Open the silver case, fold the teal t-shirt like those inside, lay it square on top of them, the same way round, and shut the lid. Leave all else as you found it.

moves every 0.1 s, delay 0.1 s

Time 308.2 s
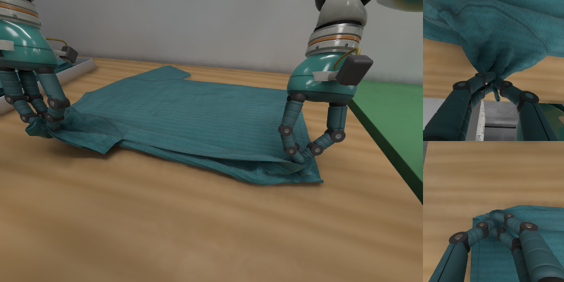C545 R537551292490586451402500520000t500495645i512508647m488494643e579489257 L425546304492593463598500479000t500508646i512496648m488495647e373464284 E525545

hold
R499499500 L500498500
L500497501
R500499500
hold
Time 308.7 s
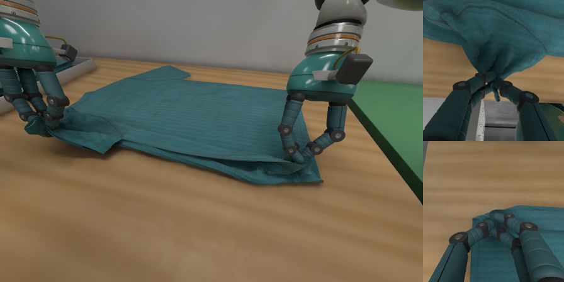C545 R537551292490586450402500520000t500495645i512508647m488494643e579489257 L425545304492593463598500479000t500508646i512496648m488495647e373463284 E525545

hold
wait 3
R499500496 L500501495498500501500
R498500492 L499501489497500501500
R497500489501501501500 L497502485496500501500
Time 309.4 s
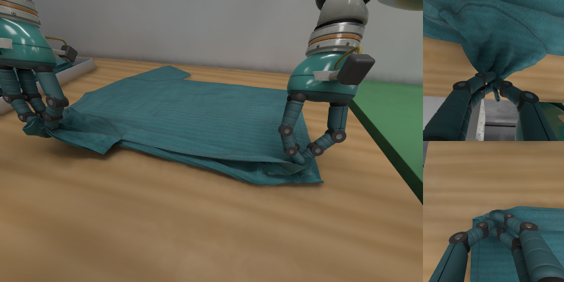C545 R537551290490586450402500520000t500495645i512508647m488494643e580490256 L425545302492592461598500479000t500508646i512496648m488495647e373464284 E525545

R497500487 L496502484495500501500
R497501486 L496503482493500501500
R496501486 L496503481493500502500
R496500485 L496504479493500502500
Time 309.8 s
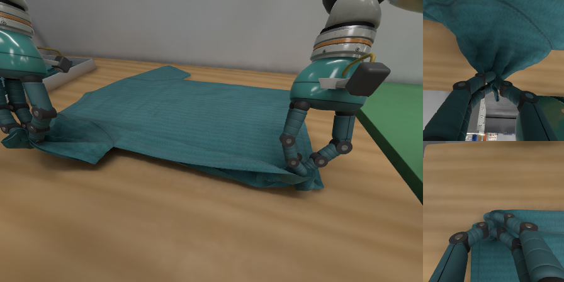C545 R535551285489587451402499521000t500495645i512508647m488494643e585491253 L423546294490588453598500479000t500508646i512496648m488495647e372464283 E525545

R496500483 L496504479494500501500
R496501484 L496504480494500501500
R496502485 L495504480494500501500
R496503486 L496504481494500501500
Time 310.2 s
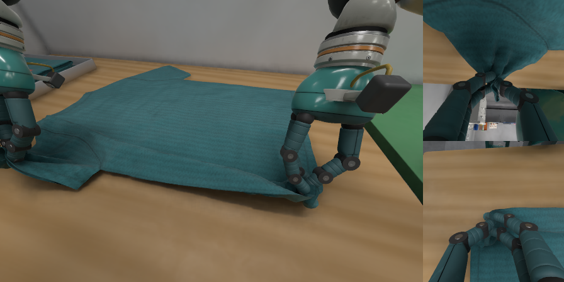C545 R534551278489587451402499521000t500495645i512508647m488494643e588493250 L421548285488583445598500479000t500508646i512496648m488495647e372465282 E525545

R496503487 L496503483495500501500
R497503489 L497503485496500501500
R498502491e505499497 L497503489497500501500
R499501494e503498498 L498502494
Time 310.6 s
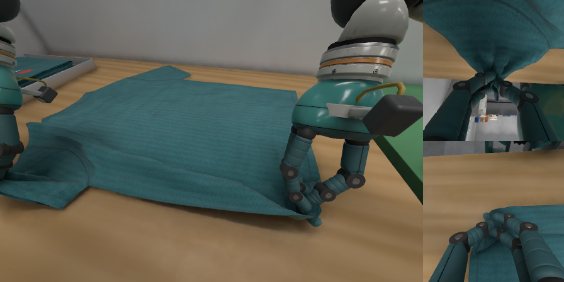C545 R532553272489587451402499521000t500495645i512508647m488494643e590494248 L420549278487579440598500479000t500508646i512496648m488495647e371465282 E525545

hold
R500500500
hold
hold
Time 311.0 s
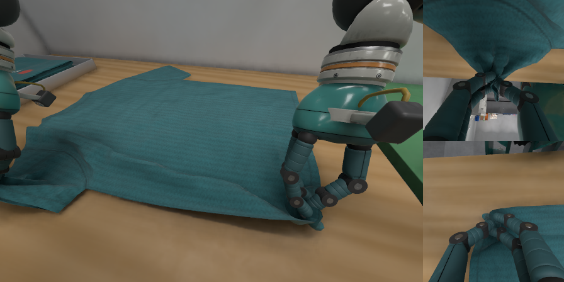C545 R532553272489587451402499521000t500495645i512508647m488494643e591494248 L420549278487579440598500479000t500508646i512496648m488495647e371465281 E525545

hold
L500499500
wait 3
R501498502 L501496503
R501496504 L502492507
